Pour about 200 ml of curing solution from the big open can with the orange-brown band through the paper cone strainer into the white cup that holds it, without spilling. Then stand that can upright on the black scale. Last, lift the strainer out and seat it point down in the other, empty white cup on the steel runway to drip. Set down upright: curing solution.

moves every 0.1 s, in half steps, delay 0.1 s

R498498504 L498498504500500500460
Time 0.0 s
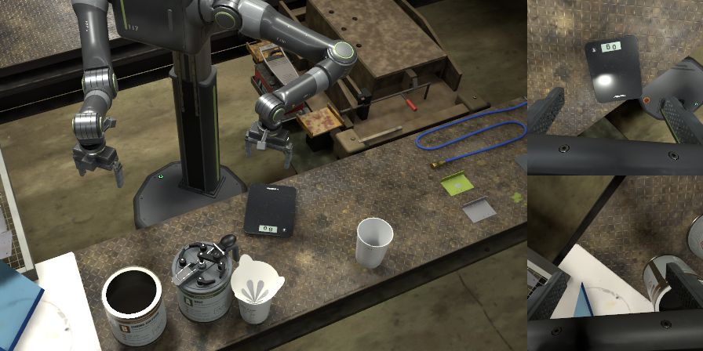C550 R392859552500600500594500465110e385829621 L511865577500600500406500535110e562808630

R502492501499502497500 L495500498499498502460
R506482496498504495500 L485504489501492503460
R512468488495508491500 L472510475502484505500
R519454478492512488500 L458516456500478509460
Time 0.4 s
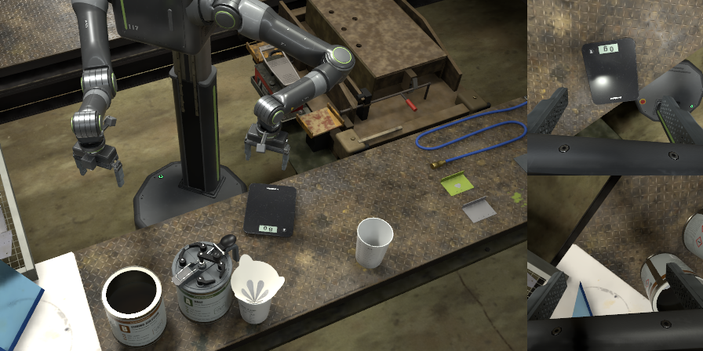C550 R394856551503600499593497463110e385828620 L509866575498600501405498530095e560813629

R525436472490518483500 L444520443500474511460
R533418471491520476500 L433520434500468511473
R538406473492520473500 L429514428500464511500
R541402476494522473500 L429508423499464508500
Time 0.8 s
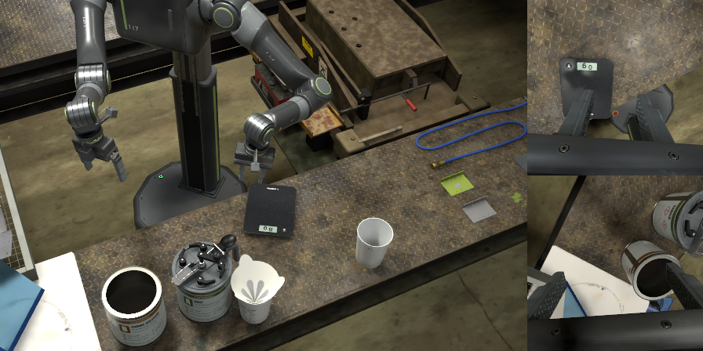C550 R400841544517598491586481452110e382820615 L497870561490599500401490509047e545834620

R540400483497520472500 L427504422497464507500
R540398489499518473500 L427500422496464505500
R539398495500516474500 L426494424495464502500
R540396502501516472500 L426490424496464500500
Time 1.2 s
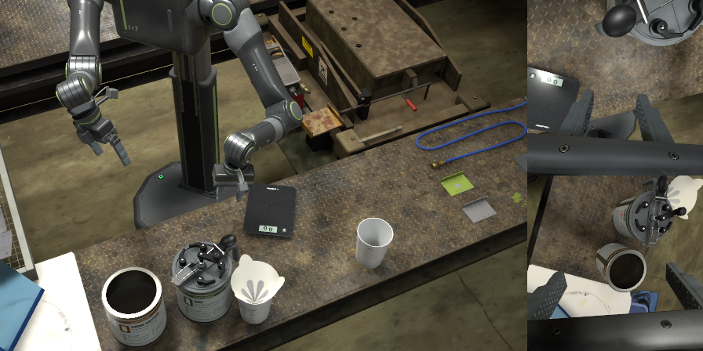C550 R409819539534593486572465440110e379807610 L481871543485599495403485481047e523845607

R538396508503514473500 L427484427497462501500
R536398512505512474500 L427480431498462499500
R537398516507512475500 L428476436499464497500
R536398522509510475500 L426472439499464497500
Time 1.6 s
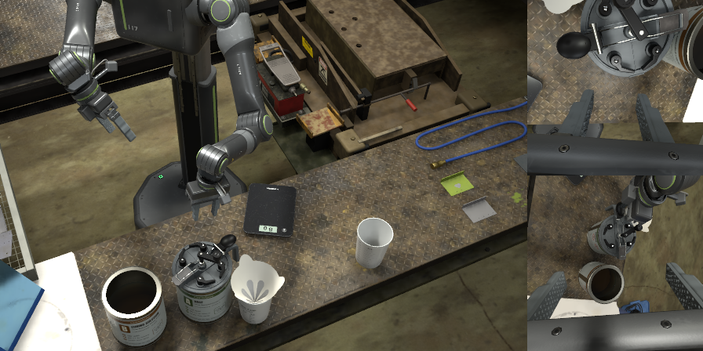C550 R418796540550585484557454432110e377795607 L464868526488599491412485455047e501845594

R536398527510508476500 L428466445501464498500
R534398532510508476500 L429462452501462498500
R532400536512506477500 L431456459502462496500
R531404540513504480500 L432452466503464497500
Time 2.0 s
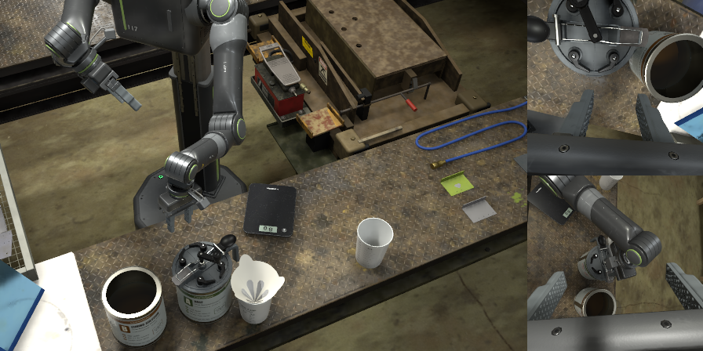C550 R426774545564576487543451425110e376783605 L448861514492599490428487432047e481836584

R526412540512504481500 L431446472505464498500
R523426538511502485500 L433442479505464498500
R517444531507502488500 L434434486505464498500
R509462524506502492500 L437428494508464497500
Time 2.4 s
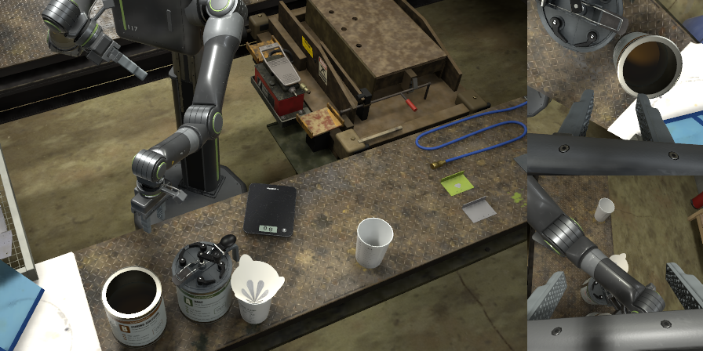C550 R432756552572569492536453419110e376772606 L433850507497600493450492414047e465821576

R504478515 L443426501508468497500
R500492509 L448428508505470498500
L462438512505476498500
L475456513504484500500
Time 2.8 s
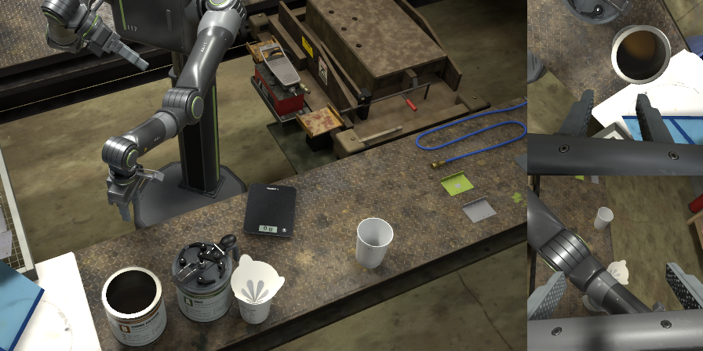C550 R433752554574567493534454418110e376769606 L421834507500600498472498404047e453802572

L486474511502492501500
hold
hold
hold
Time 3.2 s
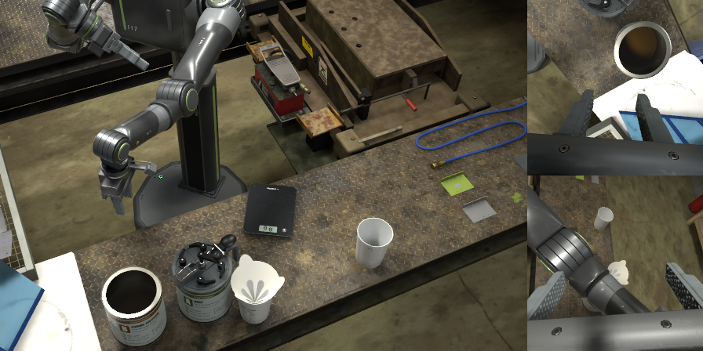C550 R433752554574567493534454418110e376769606 L418830508500600500477500403047e450794572

hold
hold
R496498509
R495498511
hold
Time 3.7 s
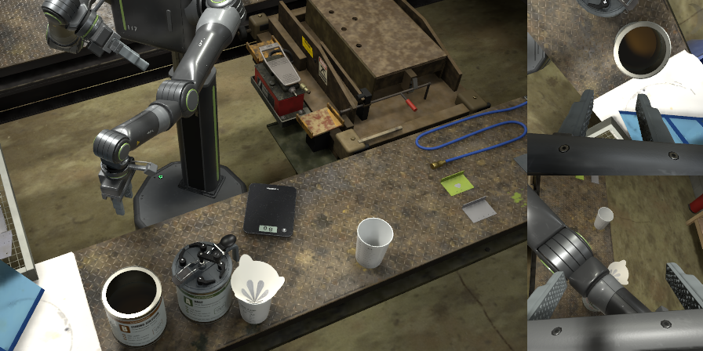C550 R433752555574567493534454418110e376769606 L418830507500600500477500403047e450795572

hold
hold
R498502505 L501500507
R498508505e497504501 L501506507e496494500
R499518506e499512502 L501518507e496506500
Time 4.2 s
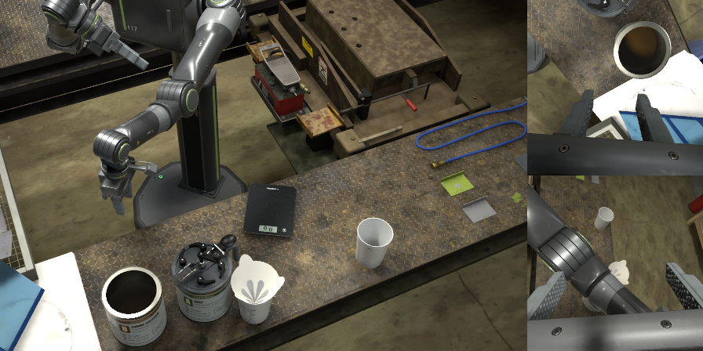C550 R433753555574567493534454418110e375770606 L419830507500600500477500403047e450795572

R500526504e499522502 L501526507e494514499
R498532504e497530501 L499532506e496520500
R498540505e498538499 L499540508e496528500
R498550505e498548499 L500548509e496534500
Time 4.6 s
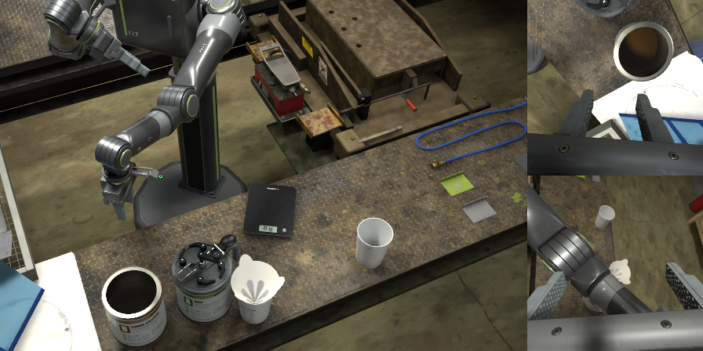C550 R433759555574567493534453418110e376776606 L419836507500600500477500403047e450801572

R498550505e498548499 L501548507e496534500
R498546505e498542499 L501546507e496532500
R499540506e498538499 L500540509e496528500
R499532506e497530501 L499532508e494520499
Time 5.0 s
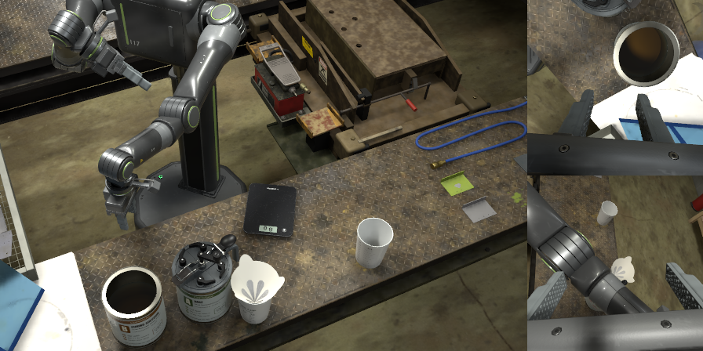C550 R433770555574567493534454418110e375787606 L419847507500600500477500403047e450811572

R498534505e497530501 L499532506e494522499
R498538505e497534501 L501538507e496528500
R498542504e497538501 L501540507e496530500
R498542504e497538501 L501542507e496530500
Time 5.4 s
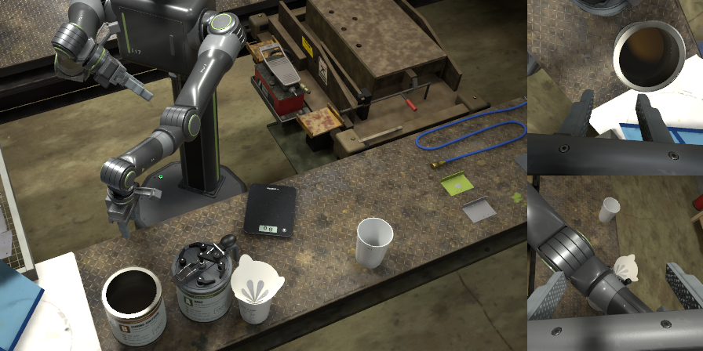C550 R433778555574567493534454418110e376796606 L419856507500600500477500403047e450820572

R498540505e497536501 L501538507e496528500
R498538505e497536501 L501538507e496528500
R498538505e497536501 L499536506e496526500
R498544505e498540499 L499542506e496530500
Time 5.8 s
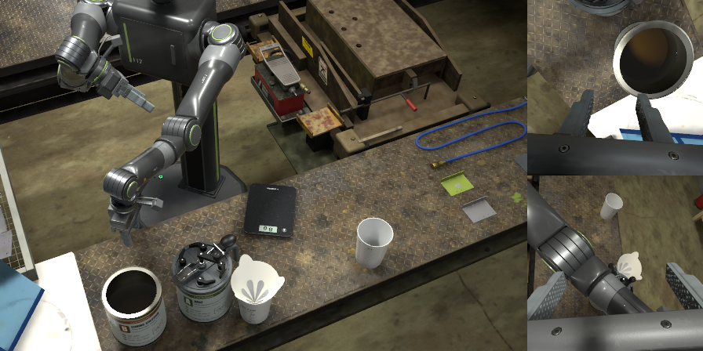C550 R433788555574567493534454418110e375805606 L419865507500600500477500403047e450829572

R499544506e498542499 L499544508e496534500
R500542504e500538500 L501542507e496532500
R498540504e497536501 L501540507e496530500
R498538505e497536501 L501538507e496528500
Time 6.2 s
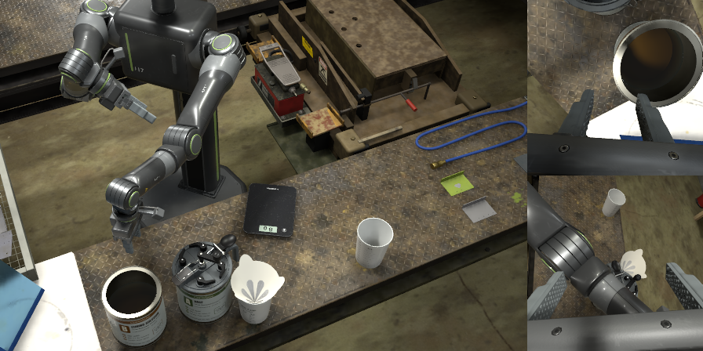C550 R433797555574567493534454418110e376815606 L419875507500600500477500403047e450839572

R498536505e497534501 L499536506e496526500
R498542504e498538499 L499540506e496530500
R498542504e498538499 L501540507e496532500
R498542504e498538499 L501540507e496530500
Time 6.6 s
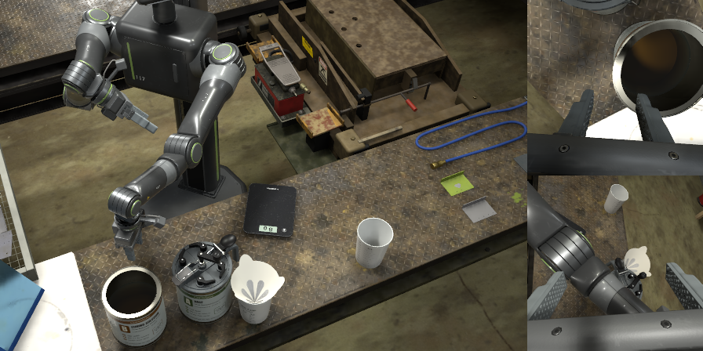C550 R433806555574567493534454418110e375824606 L419884507500600500477500403047e450848572

R499536506e498536499 L501536507e496526500
R499530506e497528501 L499530506e496522500
R498528505e497524501 L499526506e494520499
R498524504e497520501 L501524507e495518498
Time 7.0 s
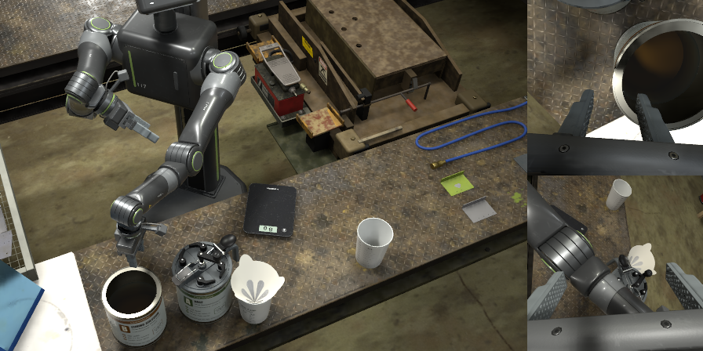C550 R433815555574567493534454418110e376832606 L419892508500600500477500403047e450856572

R498516504e499514502 L501516507e496510498
R498508504 L500506504e498498499
R498504505
hold
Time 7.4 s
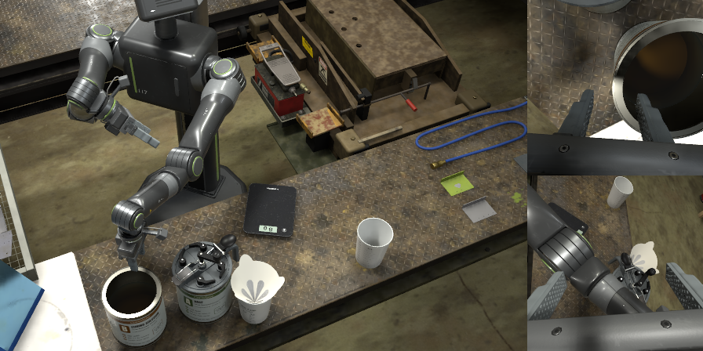C550 R433819555574567493534454418110e375836606 L419896507500600500477500403047e450861572

hold
hold
L503510508
L506522507
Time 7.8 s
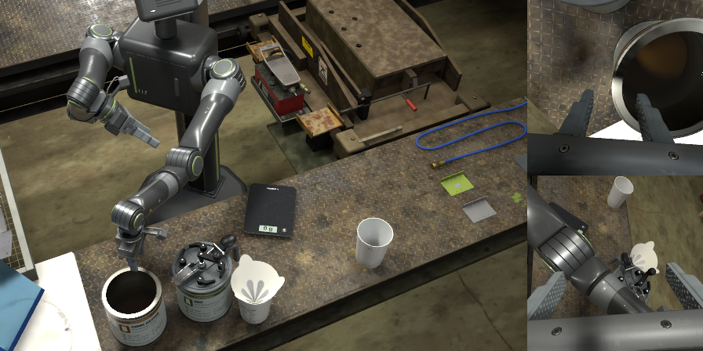C550 R433819555574567493534454418110e375836606 L419896507500600500477500403047e450860572

L508536506
L510548507
L508558508
L504562506
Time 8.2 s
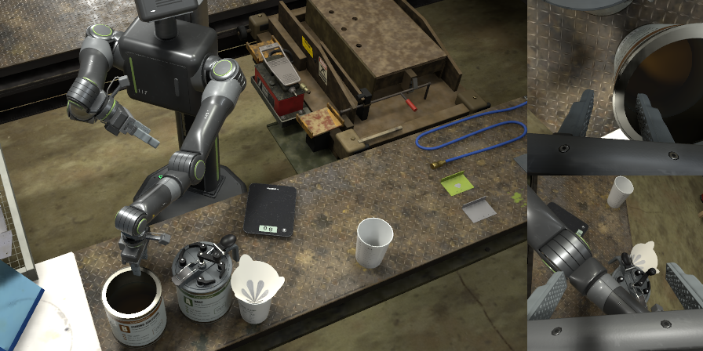C550 R433819555574567493534454418110e375836606 L420904508500600500477500403047e451867572

L502566505
L502566505
L502556505
L502546505
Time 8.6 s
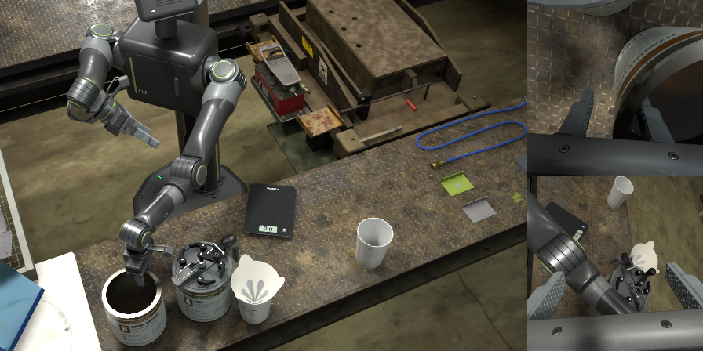C550 R433819555574567493534454418110e375836606 L421919508500600500477500403047e452874574

L499534506
L499522506
L501516507501498498500
hold
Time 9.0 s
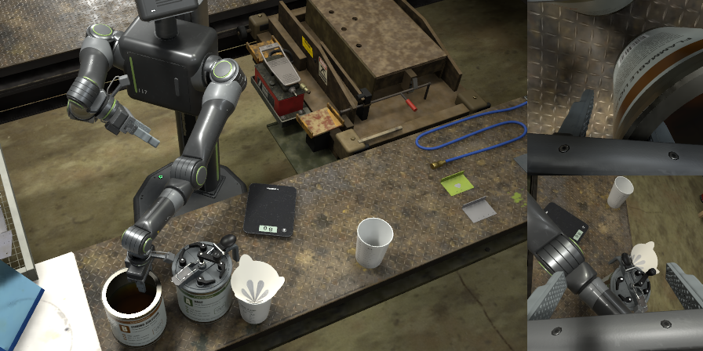C550 R433819556574567493534453418110e375836606 L421925507500600499477499403047e452875575

hold
R498500499 L501516507501500498500
hold
L502516510503500499460
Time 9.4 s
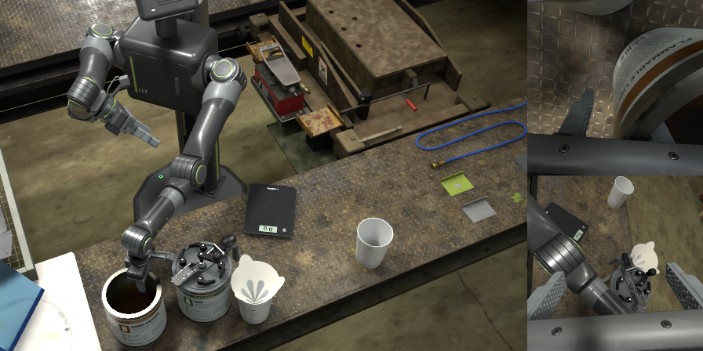C550 R433819556574567493534454418110e375836606 L421925507500600499477499403047e451874574

L502516510503500499460
L502516510503500499460
L500516509503500499460
hold
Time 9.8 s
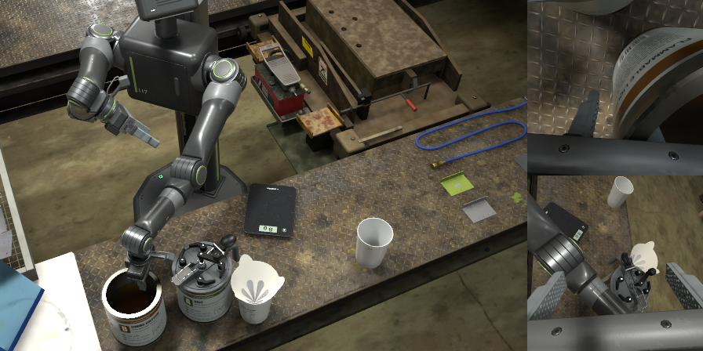C550 R433819555574567493534454418110e375836606 L421925507500600499477499403027e452875575

hold
hold
hold
hold
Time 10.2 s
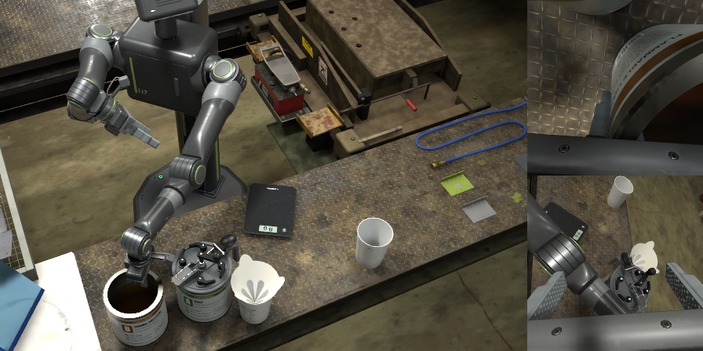C550 R433819555574567493534454418110e375836606 L421925507500600500477500403007e451873574

hold
R498494504 L501512512
R498482504e498480499 L501500512e498492504
R498464504e497462501 L501480512e498476504
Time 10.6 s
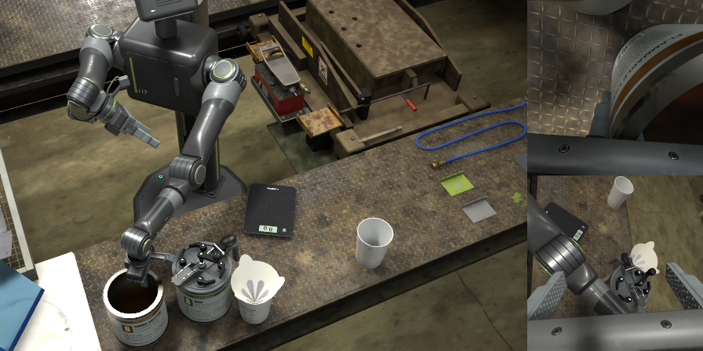C550 R433819555574567493534454418110e376836606 L421925507500600500477500403007e451873574

R499452506e497452501 L502458510e499466502
R500452511e499452502 L501440507496500500500e498456499
R499458513e498458499 L499434506e496448498
R499470513e499472497 L495440496e497456501
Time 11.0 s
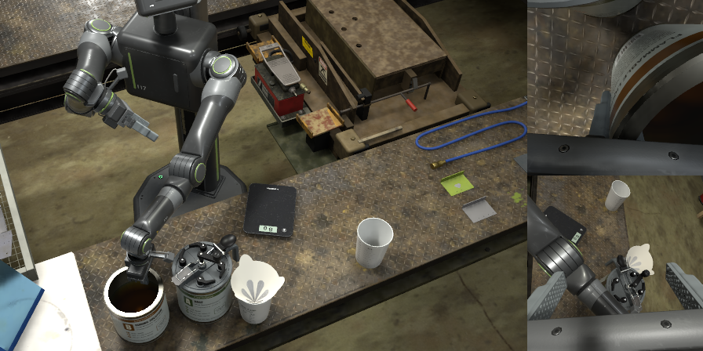C550 R433810554574567493534454418110e375827606 L422923509502600506477506403007e451867574

L494448493
hold
L497478497
hold
